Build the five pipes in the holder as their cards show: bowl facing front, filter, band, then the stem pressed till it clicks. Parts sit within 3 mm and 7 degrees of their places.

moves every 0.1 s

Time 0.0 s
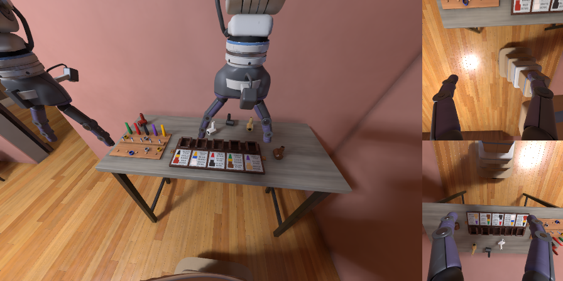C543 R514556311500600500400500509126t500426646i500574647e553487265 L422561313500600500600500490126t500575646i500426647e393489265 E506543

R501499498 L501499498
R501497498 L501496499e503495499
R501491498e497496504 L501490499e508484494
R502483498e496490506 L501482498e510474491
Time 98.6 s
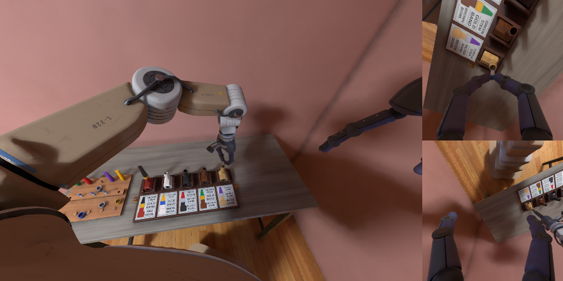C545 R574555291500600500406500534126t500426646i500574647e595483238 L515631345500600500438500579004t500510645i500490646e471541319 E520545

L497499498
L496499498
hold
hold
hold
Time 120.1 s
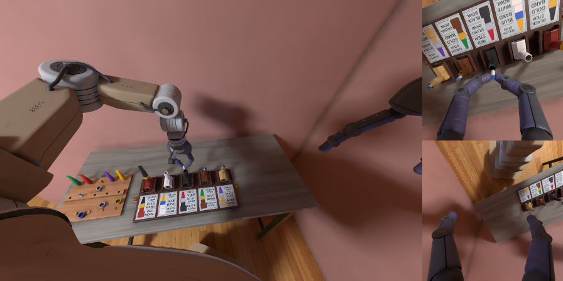C545 R574555291500600500406500534126t500426646i500574647e595483238 L471631339500600500401500512004t500511646i500491646e424539327 E520545

hold
L501502498
L502505498
L501507498
L500507498
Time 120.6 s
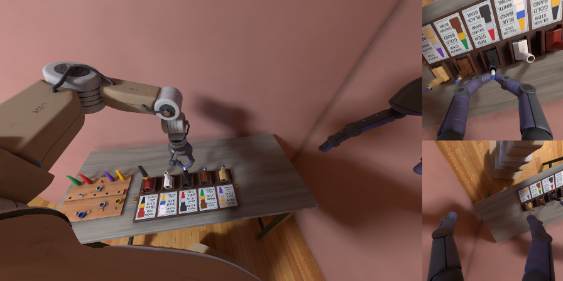C545 R574555292500600500406500534126t500426646i500574647e595483238 L471633339500600500401500512004t500511646i500491646e424541327 E520545

L500509499
L500511499
L500510499
L500508499
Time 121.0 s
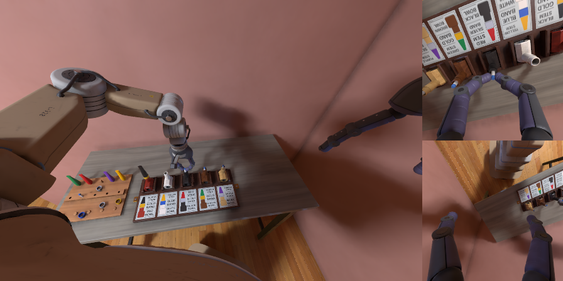C545 R574555291500600500406500534126t500426646i500574647e595483238 L471638339500600500401500512004t500511646i500491646e425544327 E520545

hold
hold
hold
Lt500496498i500506498
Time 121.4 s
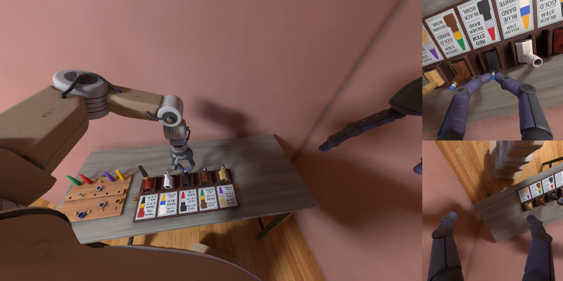C545 R574555291500600500406500534126t500426646i500574647e595483238 L471639339500600500401500512004t500511646i500491646e425544327 E520545

L500499498500499500500t500501500i500501500
Lt500502500i500498500
L500498499500499500500t500504500i500496500
Lt500510500i500488500
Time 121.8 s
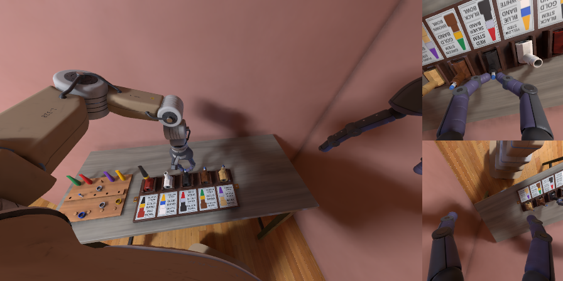C545 R574555291500600500406500534126t500426646i500574647e595483238 L471639339500600500401500511009t500514646i500489647e425544327 E520545

L500496499500499500500i500489500
L499489498t500505500i500493500e500492500
L496482496e496487499
L481482490e481488496
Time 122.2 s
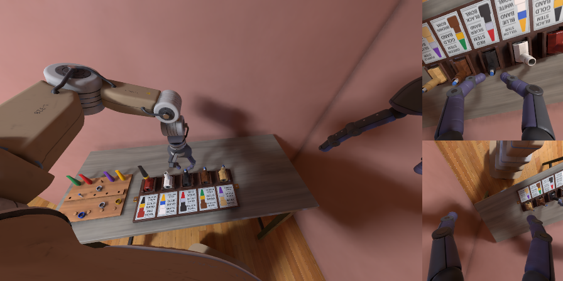C545 R574555291500600500406500534126t500426646i500574647e595483238 L469634338500600500401500510027t500522646i500479647e424541327 E520545

L464484483
L454486479
L450489478
L450490479
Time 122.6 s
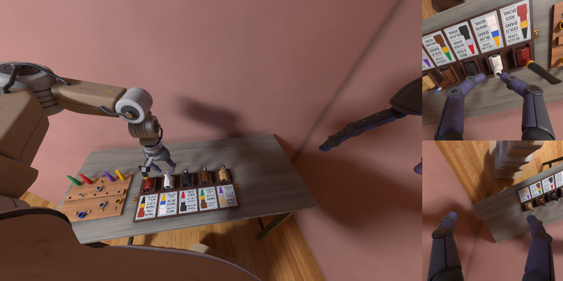C545 R574555291500600500406500534126t500426646i500574647e596483238 L452629331501600501400501510027t500522646i500479647e404538321 E520545

L451492480
L450500482500501501500
L449508484
L450511486
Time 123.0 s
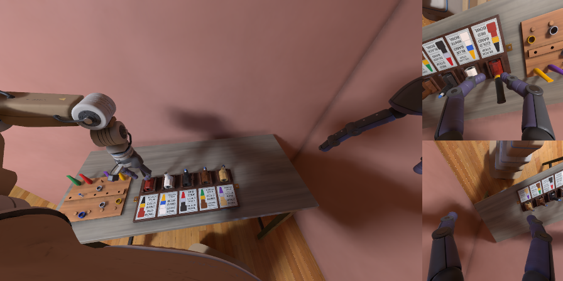C545 R574555292500600500406500534126t500426646i500574647e596483238 L427631323500600501401500511027t500522646i500479647e384541307 E520545

L449511486
L450511488
L449511490
L449511492
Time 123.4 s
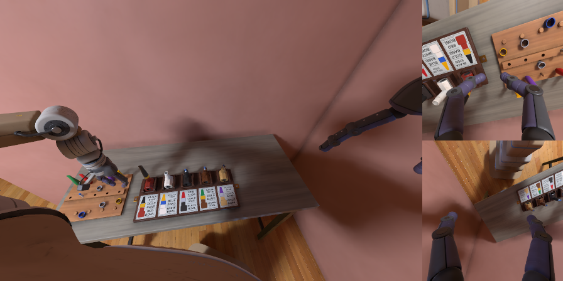C545 R575555292500600500406500534126t500426646i500574647e596483238 L404636318500600500401500511027t500522646i500479647e370546287 E520545

L450511493500501500500
L449511495
L448511496
L448511498
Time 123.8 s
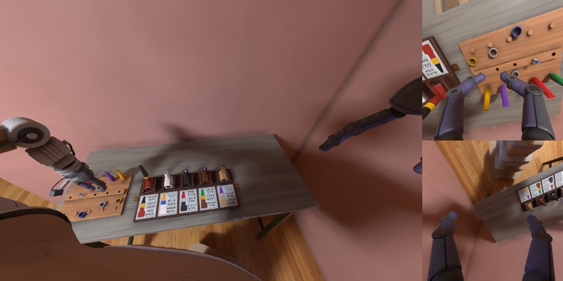C545 R575555292500600500406500534126t500426646i500574647e596483238 L382642316501600500401501511027t500522646i500479647e365547273 E520545

L449511499
L450510500e500502498
L454509501e501503505
L464507501
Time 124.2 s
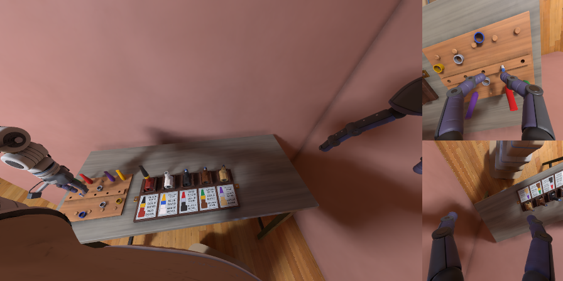C545 R575555292500600500406500534126t500426646i500574647e596483238 L362647317501600500401501511027t500522646i500479647e365548271 E520545

L478503501
L490500500
hold
L501498499500501501500
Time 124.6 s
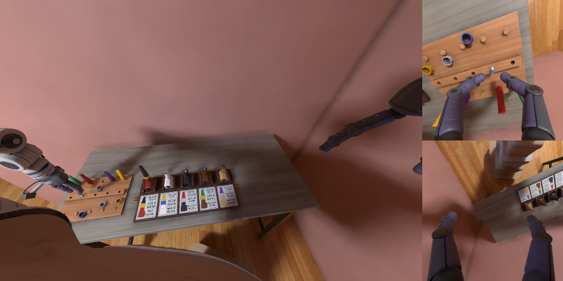C545 R575555292500600500406500534126t500426646i500574647e596483238 L356648317501600500401501512027t500522646i500479647e365548273 E520545

hold
hold
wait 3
L502498499
hold
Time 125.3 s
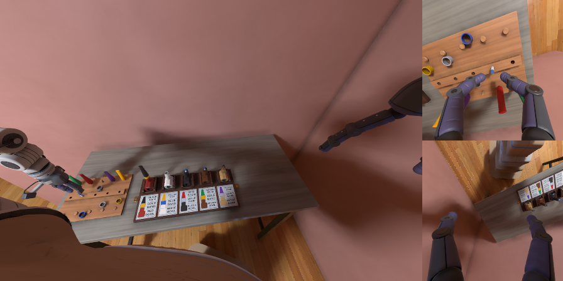C545 R575555292500600500406500534126t500426646i500574647e596483238 L356648317500600500401500512027t500522646i500479647e365548273 E520545

hold
hold
L501504499t500495500i500505500
L501509499
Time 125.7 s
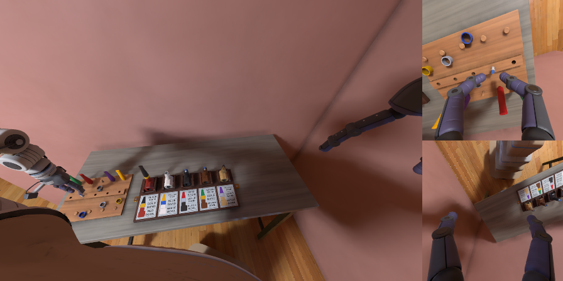C545 R575555292500600500406500534126t500426646i500574647e596483238 L356650317500600500401500513022t500520646i500481647e366548274 E520545

L500512499t500496500i500506500
L501512499t500496500i500506500
L501508498t500496500i500506500
L501504498t500496500i500506500
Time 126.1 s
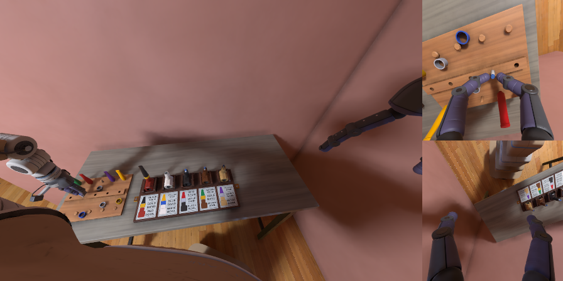C545 R575555292500600500406500534126t500426646i500574647e596483238 L356655317500600500401500512011t500515646i500487647e367548277 E520545

L501501498501499500500t500496500i500506500
Lt500496500i500506499
L500498498500499500500t500499500i500503499
L500497499t500496498i500507496
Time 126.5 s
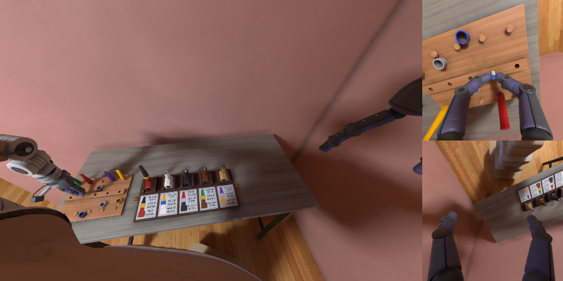C545 R575555292500600500406500534126t500426646i500574647e596483238 L356655317500600500401500511005t500513646i500491647e367548277 E520545

L501493499t500493496i500511494
L501488498t500491496i500513494e498496496
L501483499i500512495e498495495
L502480498
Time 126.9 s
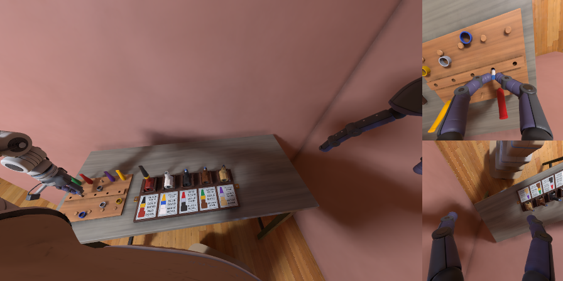C545 R575555292500600500406500534126t500426646i500574647e596483238 L356650317500600500401500511003t500512645i500492646e366547275 E520545

L510476498
L521473498
L536477496
L549484495
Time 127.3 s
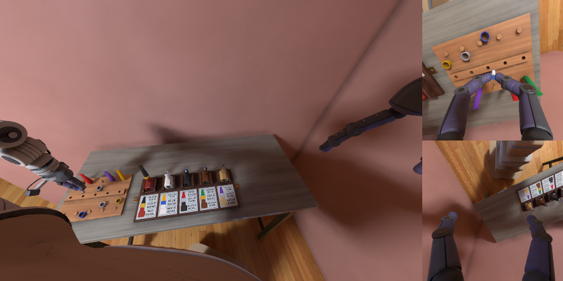C545 R575555292500600500406500534126t500426646i500574647e596483238 L368641316500600500401500511003t500511645i500492646e365546269 E520545

L555488496
L556489498
L556488501
L556488503
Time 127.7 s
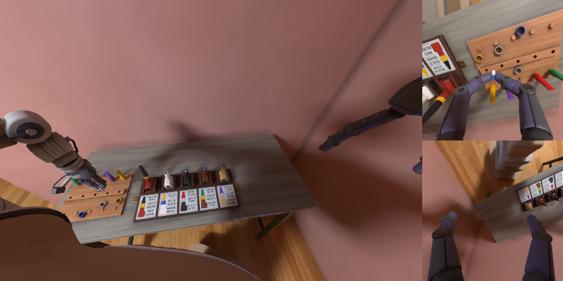C545 R575555292500600500406500534126t500426646i500574647e596483239 L389636317499600501401499511003t500511645i500491647e366545274 E520545

L555488505
L556488507
L554485510
Re498500501 L552481512e527493546
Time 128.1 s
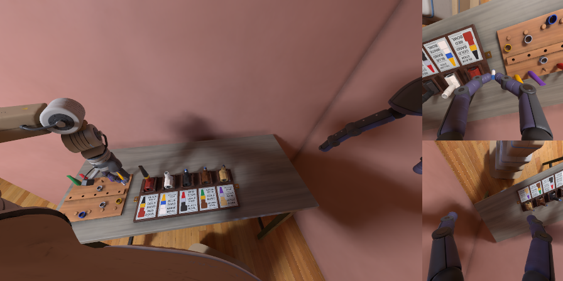C545 R575555292500600500406500534126t500426646i500574647e596483238 L415630321500600500401500511003t500511645i500491647e372545291 E520545

L549475513e529484543
L545472514e533476538
L547478516e538471537
L546488519500501500500e543473534
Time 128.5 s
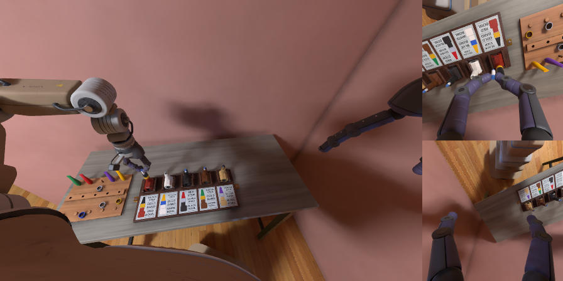C545 R575555292500600500406500534126t500426646i500574647e596483238 L435621328500600500401500511003t500511645i500491647e387536309 E520545

L542506520e545485531
L536523517e540501526
L525524512
L515518507
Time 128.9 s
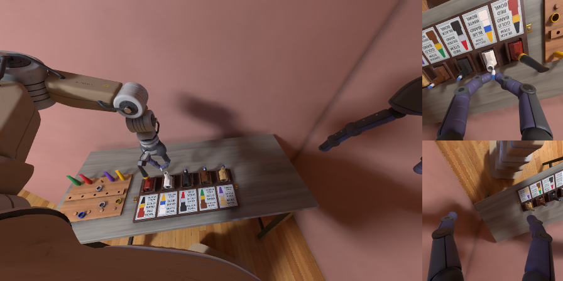C545 R574555292500600500406500534126t500426646i500574647e595483238 L448629335499600500401499512003t500511645i500491647e403533320 E520545

L506508502
hold
L501499498
hold
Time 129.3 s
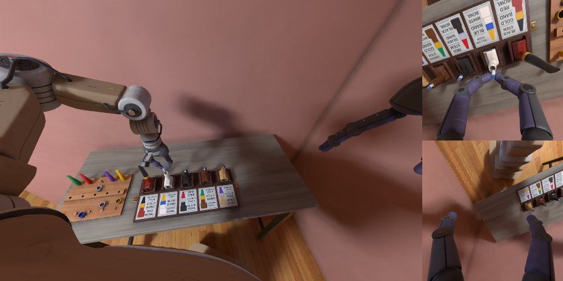C545 R574555292500600500406500534126t500426646i500574647e596483238 L450631336500600500401500512003t500511645i500491647e405535321 E520545

hold
hold
hold
L499498498
hold
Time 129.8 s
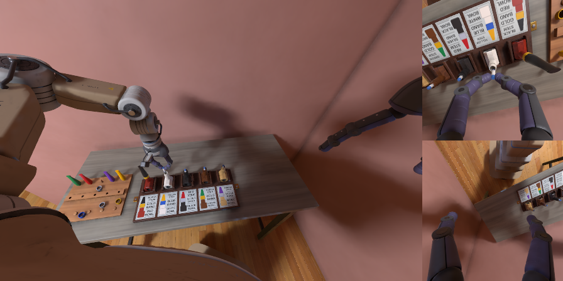C545 R574555292500600500406500534126t500426646i500574647e595483238 L449631336500600500401500512003t500511645i500491647e405535321 E520545

hold
hold
L501502499499500499500
L502505499
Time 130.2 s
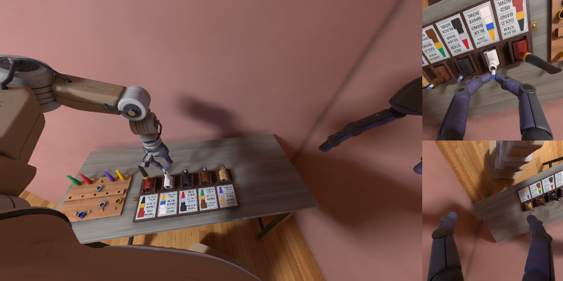C545 R574555292500600500406500534126t500426646i500574647e595483238 L449632336501600499401501512003t500511645i500491647e405535321 E520545

L501507499
L501507499
L501509499
L500511498
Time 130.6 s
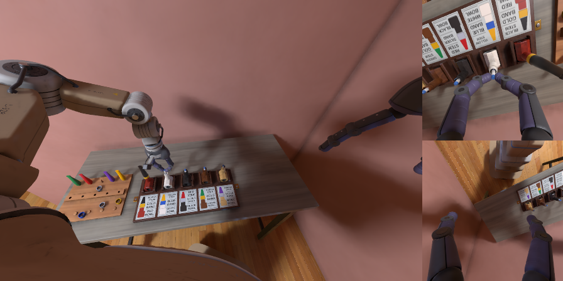C545 R574555292500600500406500534126t500426646i500574647e595483238 L450635336501600499401501512003t500511645i500491647e406538321 E520545

L500509498
L501507499500500499500
L501503499
hold
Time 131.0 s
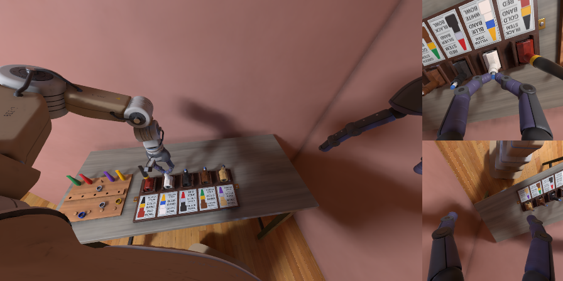C545 R574555292500600500406500534126t500426646i500574647e595483238 L450639336502600499401502512003t500511645i500491647e406540322 E520545

hold
Lt500497499i500507497
Lt500501500i500501500
L500499499500499500500t500502500i500498500
Lt500504500i500496500
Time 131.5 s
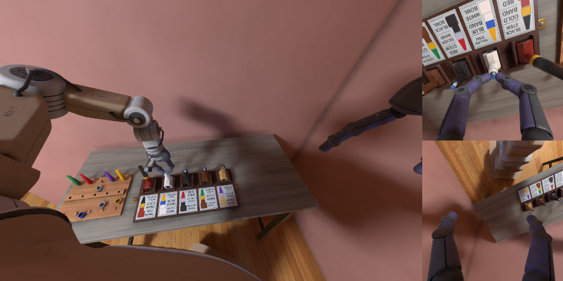C545 R574555292500600500406500534126t500426646i500574647e595483238 L450639336502600499401502511006t500513646i500490647e406540322 E520545

L500497498500499500500t500510500i500487500
L501495498t500516500i500482499
L501490498t500511500
L499482497i500492500
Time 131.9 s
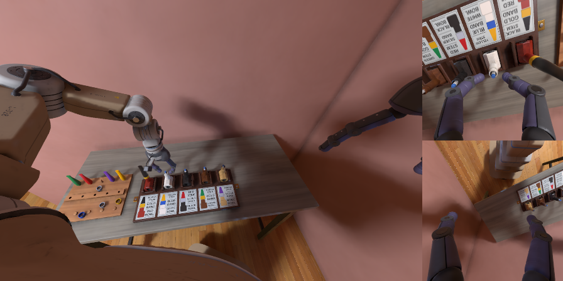C545 R574555292500600500406500534126t500426646i500574647e595483238 L450637336502600499401502511036t500527646i500475646e405539321 E520545

L495470493t500501500
L490461488
L481465480500500501500e478482485
L472477473e471490480
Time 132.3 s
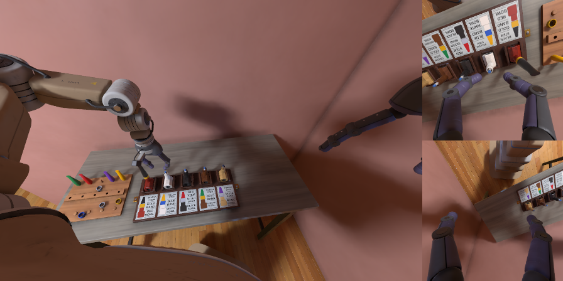C545 R574555291500600500406500534126t500426646i500574647e595483238 L445624331502600500401502511040t500528646i500472647e397532316 E520545

L467497471e468504478
L464513472e467514476
L461521473500500501500
L461523476
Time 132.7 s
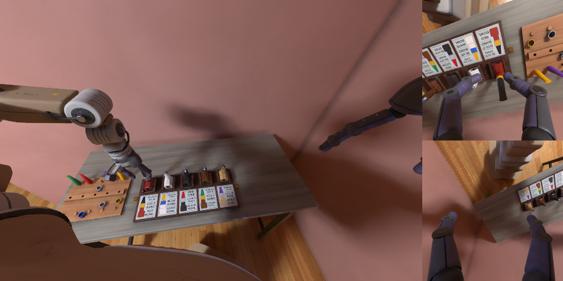C545 R575555292500600500406500534126t500426646i500574647e596483238 L429627320501600500401501511040t500528646i500472647e382537304 E520545

L461523479
L460523481500501501500
L459522484
L458522487
